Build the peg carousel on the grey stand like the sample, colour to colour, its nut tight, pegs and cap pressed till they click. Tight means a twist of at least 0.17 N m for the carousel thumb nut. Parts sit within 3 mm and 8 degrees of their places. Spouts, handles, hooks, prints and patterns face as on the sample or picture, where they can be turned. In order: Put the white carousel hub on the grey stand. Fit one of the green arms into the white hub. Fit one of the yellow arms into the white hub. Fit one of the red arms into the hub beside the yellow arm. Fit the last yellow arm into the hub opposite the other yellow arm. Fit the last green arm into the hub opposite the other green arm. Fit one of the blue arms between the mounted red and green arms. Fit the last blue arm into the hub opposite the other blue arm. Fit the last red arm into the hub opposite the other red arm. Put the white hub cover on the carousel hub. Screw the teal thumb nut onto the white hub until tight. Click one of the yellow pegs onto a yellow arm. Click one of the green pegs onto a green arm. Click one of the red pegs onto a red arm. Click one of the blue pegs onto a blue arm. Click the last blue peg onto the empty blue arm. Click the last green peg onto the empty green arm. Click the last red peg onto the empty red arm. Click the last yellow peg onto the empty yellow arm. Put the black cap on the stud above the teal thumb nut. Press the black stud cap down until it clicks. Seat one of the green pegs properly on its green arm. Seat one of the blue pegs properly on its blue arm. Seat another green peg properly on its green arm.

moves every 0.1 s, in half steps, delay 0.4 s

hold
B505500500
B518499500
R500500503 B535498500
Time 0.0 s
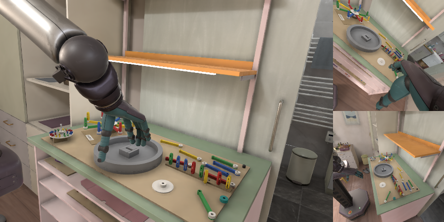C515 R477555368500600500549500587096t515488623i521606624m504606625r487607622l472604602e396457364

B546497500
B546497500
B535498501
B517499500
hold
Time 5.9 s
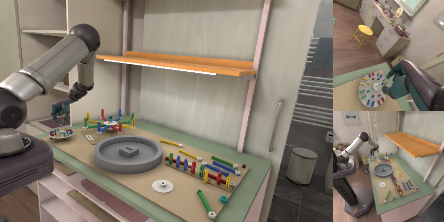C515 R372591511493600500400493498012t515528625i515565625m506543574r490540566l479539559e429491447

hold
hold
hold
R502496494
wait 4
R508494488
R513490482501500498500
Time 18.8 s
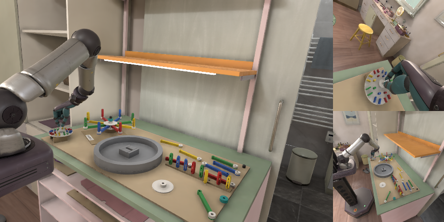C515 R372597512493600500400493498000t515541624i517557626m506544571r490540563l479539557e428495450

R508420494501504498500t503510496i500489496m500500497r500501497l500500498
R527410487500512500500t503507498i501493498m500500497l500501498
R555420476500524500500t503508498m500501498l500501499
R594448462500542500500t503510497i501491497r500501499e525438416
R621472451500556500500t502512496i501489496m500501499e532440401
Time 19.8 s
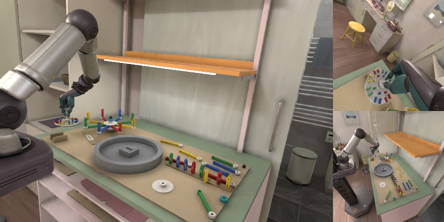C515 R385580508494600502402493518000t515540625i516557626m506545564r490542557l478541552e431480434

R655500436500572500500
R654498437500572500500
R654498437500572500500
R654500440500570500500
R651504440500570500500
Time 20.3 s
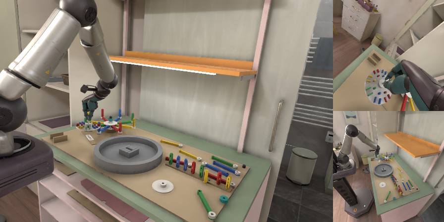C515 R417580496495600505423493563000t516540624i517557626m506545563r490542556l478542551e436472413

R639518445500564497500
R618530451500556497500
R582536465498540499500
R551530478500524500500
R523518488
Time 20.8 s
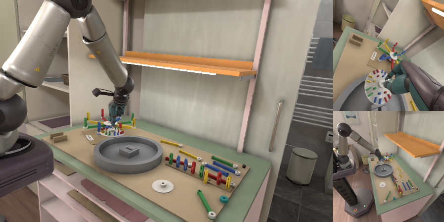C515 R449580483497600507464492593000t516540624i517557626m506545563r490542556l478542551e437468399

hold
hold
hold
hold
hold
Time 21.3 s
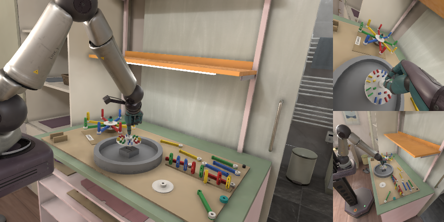C515 R466586477499600507491493599000t516540624i517557626m506545563r490542556l478542551e442471395

hold
hold
hold
R497498500
hold
hold
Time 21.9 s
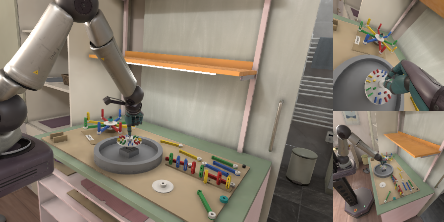C515 R467587476499600507492493599000t516540624i517557626m506545563r490542556l478542551e443471395

R497502500501506498500
R497506500501514496500
R497510500501516496500
R497512500501512496500e510506495
R498514499e513508498
R498514499
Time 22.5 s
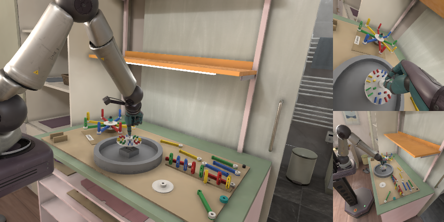C515 R466587477500600507493493599000t516540624i517557626m506545563r490542556l478542551e443471395

R498514499
R498512499
R498512499500502500500
R498514499500504500500t503513495i501487495m500500499
R498514499502506501500t503509497i500491497
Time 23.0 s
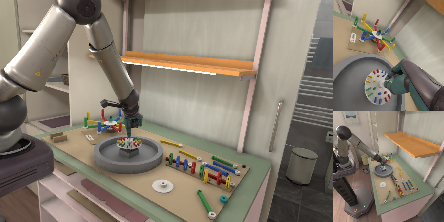C515 R466590477502600508499492600000t516540624i517557626m506545563r490542556l478542551e445473394

R500514497500508500500t503507498i500493498m500500501
R500512497r500500501l501499501
R498514499
R498514499t502508498m500500501
hold
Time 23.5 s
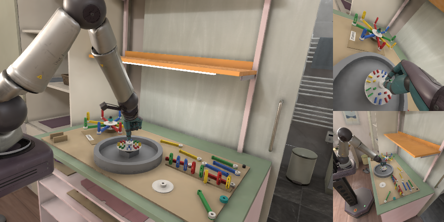C515 R466593477502600508502492600000t516540624i516557626m506545563r490542556l478542551e448475393

R498504499
R498500499
hold
hold
Rt502506498i501495498
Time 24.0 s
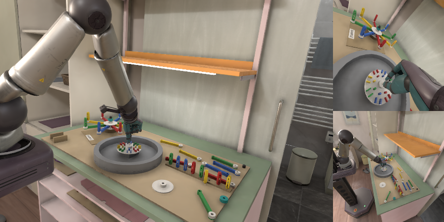C515 R466596477503600507504492600000t516539625i516557626m506545564r490542557l479541552e452478391

Rt500502500i500499500
Rt500499500i500501500
Rt500497500i499503500
Rt500494500i499505500
Rt500487499i499512499m500498503r500500502l500499502
Rt500490499i500507499m500499504r501497504l500498505
Rt500494499r500498506
Rt500499500i500499500m500498504r500500504
Rm500498504r500500504l500501503
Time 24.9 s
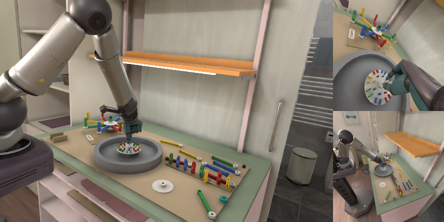C515 R466596477503600507504492600003t515535625i515561626m506545565r490542557l479541552e452478391

Rr500500502l501500502
R498498499r500500502
R498492499m500501501r500500502l501500501
R498476499m500501501l500500501
R498460499m500501501
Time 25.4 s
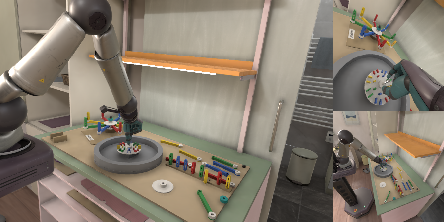C515 R466596477503600508504492600012t515527624i515566625m506541571r490540564l478539558e452478391

R498456499m500501501
R498464499m500501501
R498478499m500501501
Rm500501502
hold
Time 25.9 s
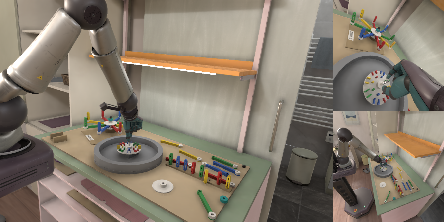C515 R466592477503600508504492600012t515527625i515566625m506542572r490540566l479539560e449475392

hold
Ri500501500
Rt499495501i500507502m499500505
Rt499483502i501519503m499504522
Rt499470501i504530501m498526543
Rt500467498i508531497m497551545
Rt501476496i506522496m500557528
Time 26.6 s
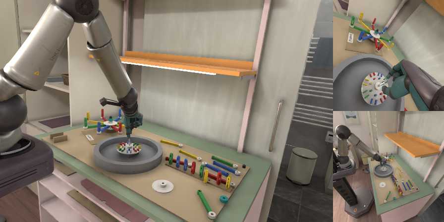C515 R466588477503600507504492600013t515527625i515566625m507544575r490540566l478539560e443472394

Ri505510497m503536508
Rm503519499
hold
hold
R504492493500504500500t500517501i500490500m500488500
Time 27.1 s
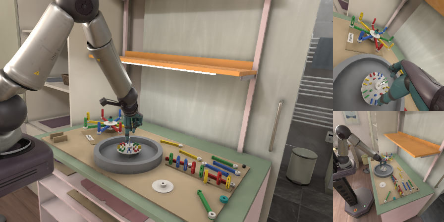C515 R466588477503600507504492600086t515493624i522601626m503588626r490540566l478539560e443472394

R514484483500508500500
R537484460500518500500t500516501m500488500
R560490436500530500500t500514500i500492499m500488500e484488473
R587498411499544502500t499515500i500489500m500488500e487490463
R605498393499554502500t500515500i500488500m500488500
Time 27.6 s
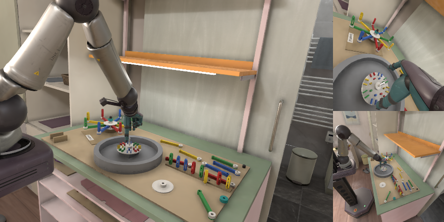C515 R466588477503600507504492600096t515491623i524601626m506604625r490540566l478539560e443471394

R616498383497558503500t500511500i500488500m500488500
R619498380496560502500t500508500i500488500m500488500
R619498380496560502500t500501500i500489500m500489500
R619500380496560502500t500501500i500495500m500495500
R618500378497560503500m500499500
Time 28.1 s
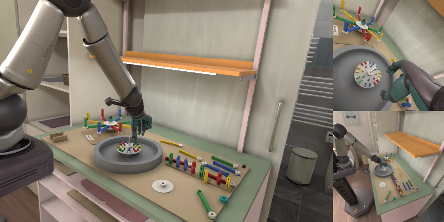C515 R479586464504600506526493596050t515517624i524583626m506583625r490540566l478539560e440469388

R620504379497560503500t500506499i500498499m500498499r500500499l500500499
R619516380497560503500t500501500i500498500m500499500l501500500
R619534380497560503500t500506499i500496499m500496499l501500499
R619560380499560502500t500501500i500499500m500499500l501500500
R617582382499560502500t500507498i500497499m500497499r500500499l500500499
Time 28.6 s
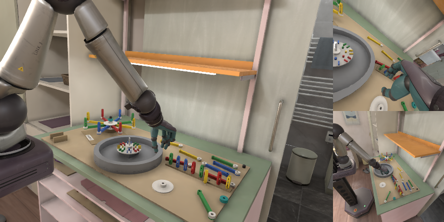C515 R504586439503600503564496576032t515523624i524570626m506570625r490540566l478539560e439469384

R607594391499556502500t500497501i500501501m500501501r500500501l500500501
R592588405499548502500t500497501
R564566434499534502500
R540540460500520500500i500501500
R517518483
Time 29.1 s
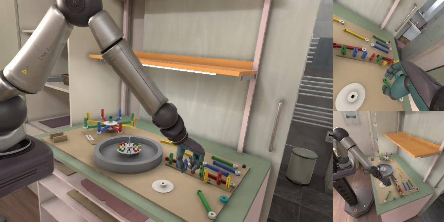C515 R529595414501600501591499542024t515528624i524567625m506567625r490540565l479539559e450476385

R504504493498504499500
hold
hold
hold
hold
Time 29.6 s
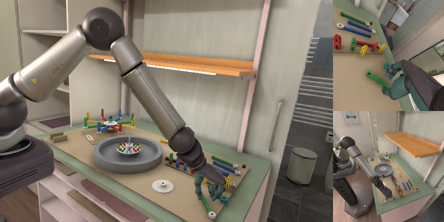C515 R543608401500600501598500520027t515526624i524568626m506568625r490540566l479539560e461487386

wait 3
R497498500
hold
hold
R497510500t500506500i500495500m500495500
R500520500501500498500
R500526500i500495500m500494500
R500520497t500505500i500494500m500494500
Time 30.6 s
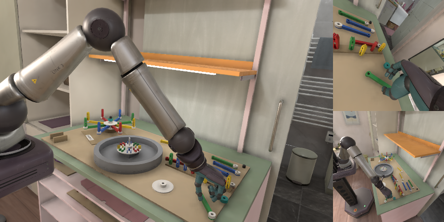C515 R543608401500600500598500519028t515526624i524568625m506568625r490540566l479539560e462488387

R498514499t500504500i500495500m500494500
R498506499500500500500t500504500i500494500m500494500
Rt500505500i500494500m500494500
Rt500500499i500494500m500499500
Rt500504499i500498499m500498499
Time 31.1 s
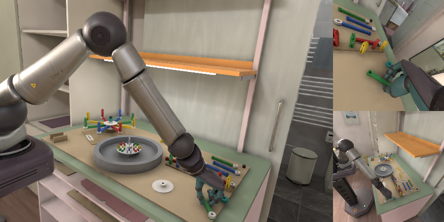C515 R543612400500600500598500519013t515533625i524561626m506560626r490540566l479539560e464490381

Rt501510497i499496498m500495497r500500498l500500498
Rt501517495i498494497m499492496r500500497
Rt502518494i498493497l501500497
R497494500i498492497m499491496r500500497
R497486500r500500497l501501497
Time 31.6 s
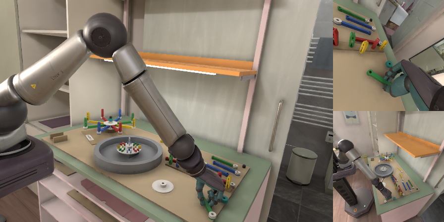C515 R544613401500600500598500519008t515534625i524557626m506557626r490540566l479539560e464491381

R493460508500494500500r500500497e479470546
R483426520500486500500r500500497l500500498e457450571
R467404548500468500500r500500497l500500498e441436568
R444402578500446500500e434434543
R424424606500424500500r500501497l500501498e446448514
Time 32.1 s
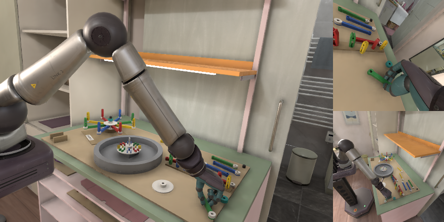C515 R543612401500600500598500519006t515535624i523557625m506556625r490540562l479540556e464491381

R412454624500410500500e464466498
R404478636500402500500e483484498
R402492642500400500500t501516494r499501499l500501499e496498507
R400498644502400501500e504506520
R400500644502400501500
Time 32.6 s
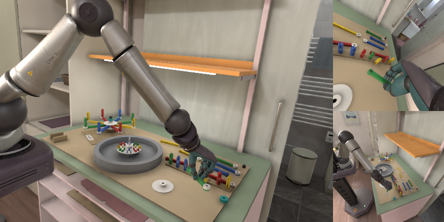C515 R534595414500600500587500550006t515535624i523557625m506556625r491540558l479540553e454479391

R402500642502400501500r500502499
R402498642500398500500
R402498642500400500500
R402498642500400500500
R403498641500400500500
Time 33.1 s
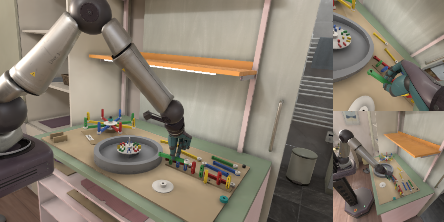C515 R514594444500600500533500594006t515535624i523557625m506556626r490542557l478542552e452478393

R401498639500400500500
R407502633500406500500e510556598
R414510621500414500500
R432516595500432500500
R454522563500454500500
